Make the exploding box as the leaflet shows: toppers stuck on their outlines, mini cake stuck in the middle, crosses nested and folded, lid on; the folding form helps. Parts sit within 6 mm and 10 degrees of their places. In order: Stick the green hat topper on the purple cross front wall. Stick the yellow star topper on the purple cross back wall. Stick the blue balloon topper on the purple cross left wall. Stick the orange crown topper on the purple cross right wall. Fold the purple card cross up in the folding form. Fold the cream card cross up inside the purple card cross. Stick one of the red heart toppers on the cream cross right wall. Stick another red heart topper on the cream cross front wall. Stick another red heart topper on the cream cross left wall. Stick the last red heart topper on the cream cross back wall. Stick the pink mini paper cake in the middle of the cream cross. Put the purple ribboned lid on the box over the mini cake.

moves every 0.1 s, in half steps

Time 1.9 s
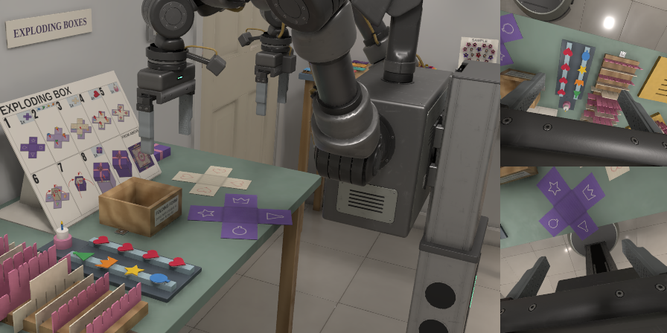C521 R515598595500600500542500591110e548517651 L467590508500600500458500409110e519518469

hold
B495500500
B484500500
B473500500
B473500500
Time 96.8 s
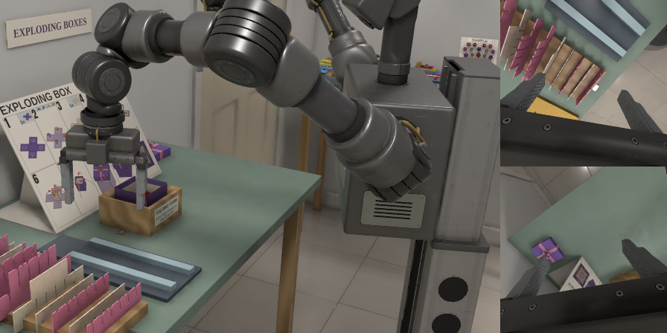C521 R477598671501600499566499424110e537527690 L443613492499600500600501494110e501537466

R439502516502606500500e456500468 L512464445
R437508515502608500500e453506470 L504482472
R437520517502608500500e449520479
R439544518500608500500e444540494
R439566518500606502500e441552506 L500500502500498500500
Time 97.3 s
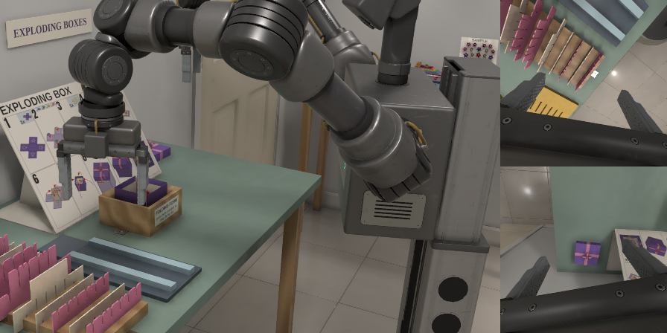C521 R463600674501600500486500401110e524531684 L445608484500600500600500494110e504534464

R439584518500608502500
R439590516500608500500
R440592514500608500500 L500500500
R440592514500606500500
R439592516502608500500
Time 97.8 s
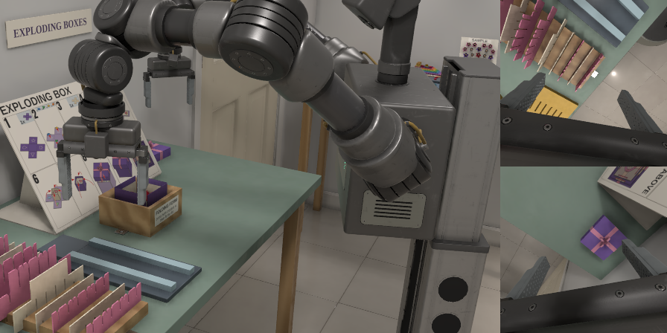C521 R446625679501600499407500464110e507549685 L445608484500600500600501495110e504534463

R441592516502606500500
R444588515502598502500
R450582514500588502500
R465564509500560502500
R481544504500534500500
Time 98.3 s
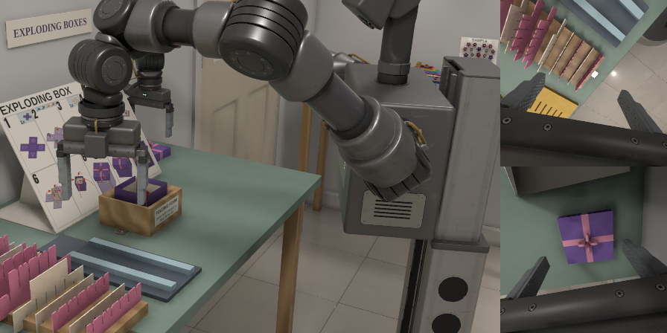C521 R434645682501600499408501538110e494569679 L445608484500600500600500495110e504534463

R493520503500514500500
hold
R500500500
hold
hold
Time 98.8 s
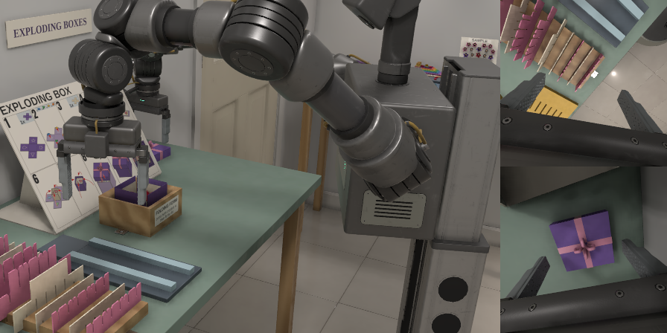C521 R432649683501600499412501547110e493571678 L445608484500600500600500495110e504534463

R500530500502498502500
R500556502
R500560502500498500500e500528510
R498540502
R500520500
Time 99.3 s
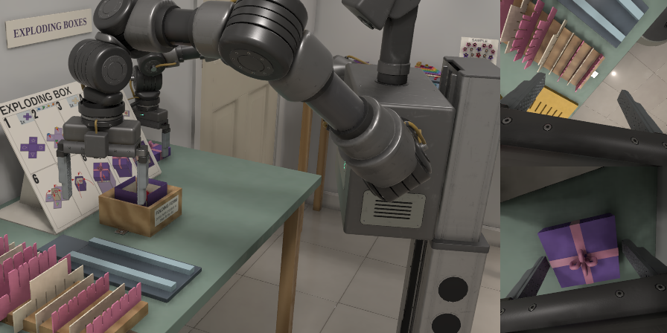C521 R432660683500600500411500546110e492576679 L445608484500600500600500495110e504534464

hold
hold
hold
hold
R500500500500500500481
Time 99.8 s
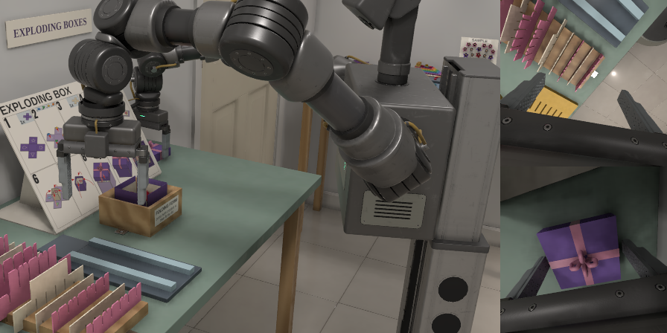C521 R432661683500600500411500546110e492577680 L445608484500600500600500495110e504534464

hold
hold
hold
hold
hold
R505488497
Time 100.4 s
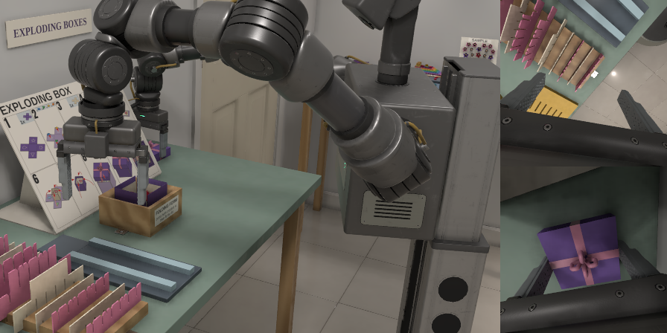C521 R432660683500600500411500546093e492577680 L445608484500600500600500495110e504534464

R514466493
R534438485
R561412472e559424551
R584396461e573400550
R595394449e576400539
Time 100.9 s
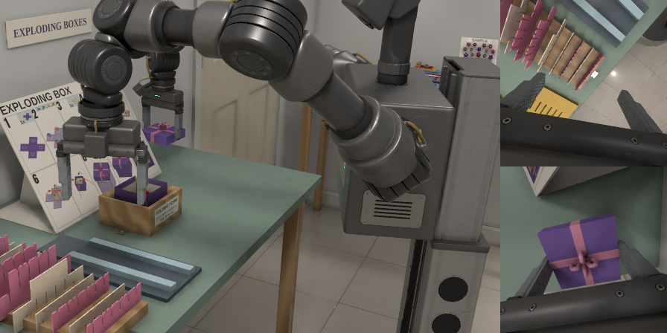C521 R443644678499600500411499546093e503562689 L445608484500600500600500495110e504534464

R583416426e558416514
R561446394498498498500e527440487
R540474369e493464464
R527490354500496498500e472480447
R515498352e459488432
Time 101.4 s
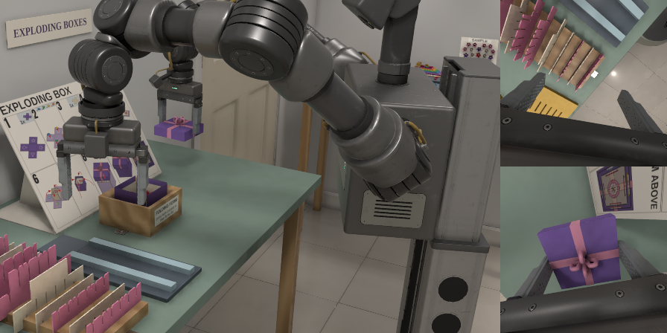C521 R458631651499600501411499545093e508548685 L445608484500600500600500495110e504534463

R507502350498496500500e452492416
R493506351e447498403
R476508354498496500500e444504386
R464510353e447510374
R461510357500496500500e454514368
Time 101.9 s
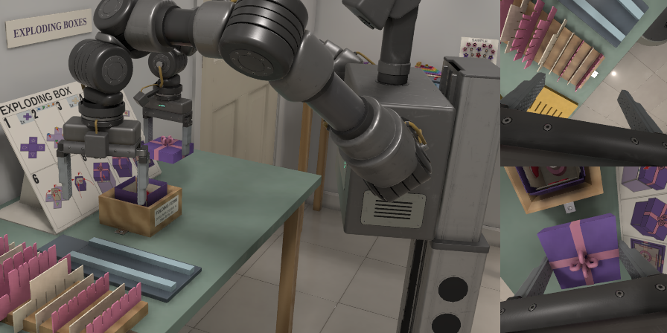C521 R454632614500600500409500543093e495548659 L445608484500600500600500495110e504534464

R460512359500496500500e464518362
R460512361e475524358
R465516384e485526376
R476522421500498502500
R488520461
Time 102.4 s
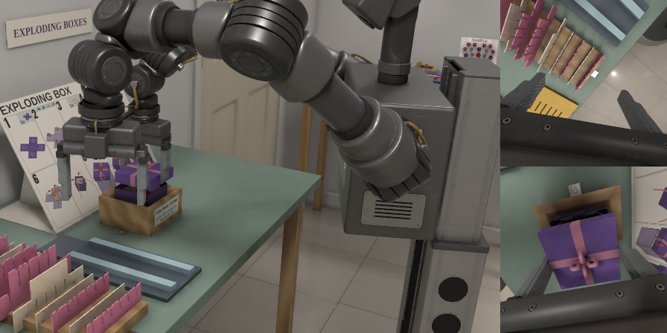C521 R445636582500600501409500541093e489554626 L445608484500600500600500495110e504534463

R495510487
R498502500498500500500
hold
R500500500
hold
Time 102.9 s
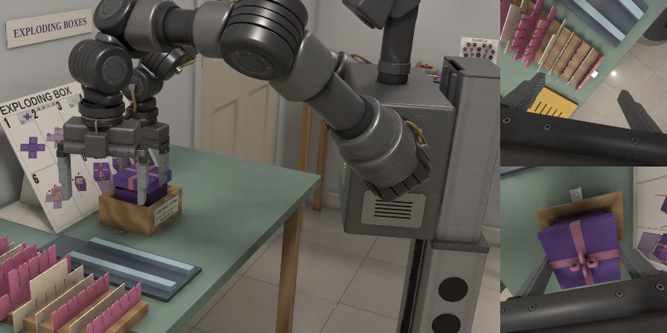C521 R445638580500600500408500540093e488555624 L445608484500600500600500495110e504534463

R498502500
R494504501500502500500
R496508501
R498510500
R500512500
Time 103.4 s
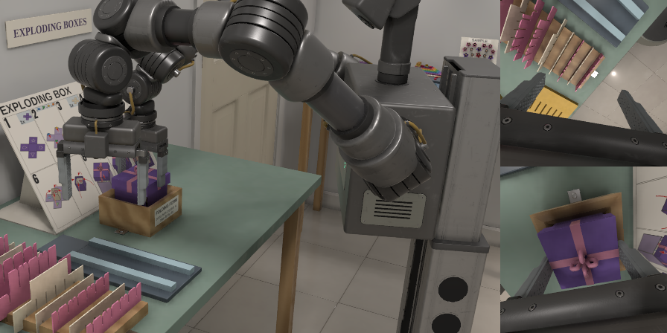C521 R444640580500600500409500541093e488556624 L445608484500600500600500495110e504534463

R500512500
R500512500
R500512500
R500512500
R502512500
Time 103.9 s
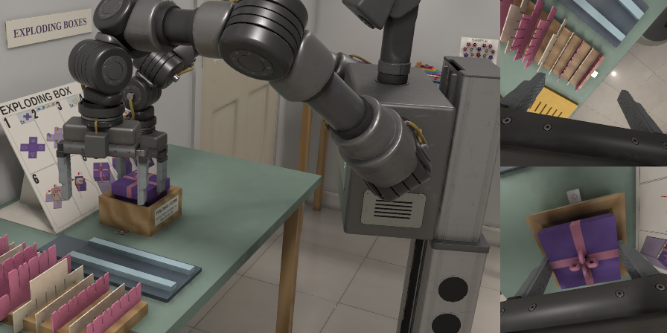C521 R444643580500600500409500541093e487559624 L445608484500600500600500495110e504534463

R502510500
R500510500
R500512500
R500512500
R500500500
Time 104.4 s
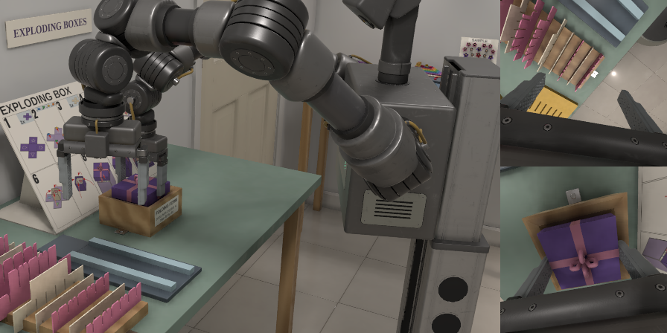C521 R444645580500600500409500541094e486560624 L445608484499600500600501495110e504534463

R500500500500500500497
hold
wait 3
R502500500500500500516
hold
hold
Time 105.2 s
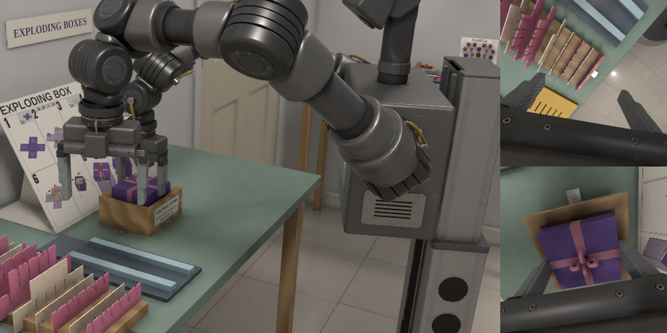C521 R444645580500600500409500541098e486560624 L445608484500600500600500495110e504534463

hold
hold
R500490502
R500474502
R504446499
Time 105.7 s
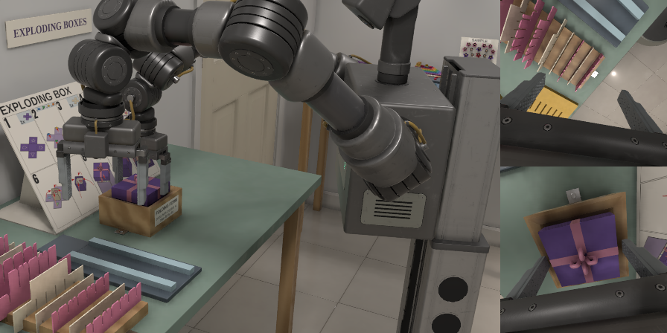C521 R444643581500600500409500541110e487559624 L445608484500600500600500495110e504534463

R510420492e529442488
R534406476e538426484
R562408458e544424485
R579426447e544432485
R581450446e536450485
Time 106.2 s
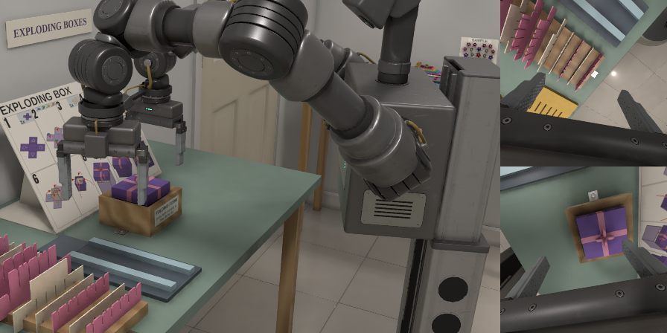C521 R452623574500600500409500541110e496542621 L445608484500600500600500495110e504534463

R564472456e523472488
R543484470
R521492486
hold
hold
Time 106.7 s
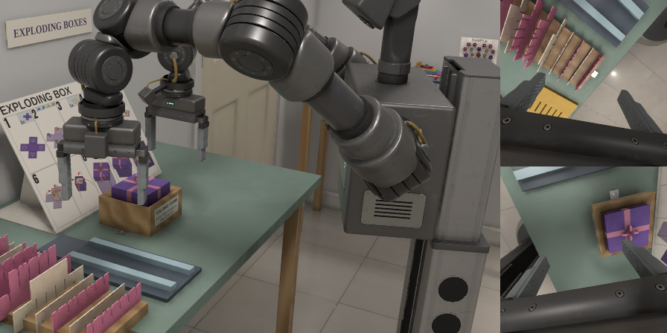C521 R465617566500600500409500541110e500538619 L445608484500600500600500495110e504534463

hold
hold
hold
hold
hold
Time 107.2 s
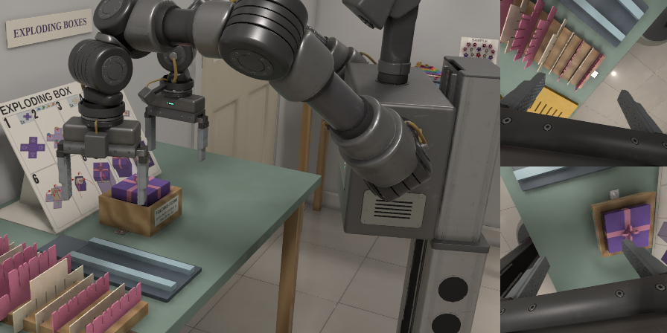C521 R465617566500600500409500541110e500538619 L445608484500600500600500495110e504534463

hold
hold
hold
hold
hold
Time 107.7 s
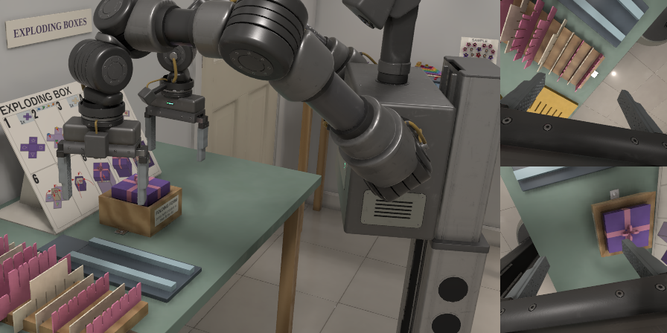C521 R465617566500600500409500541110e500538619 L445608484500600500600500495110e504534463

done
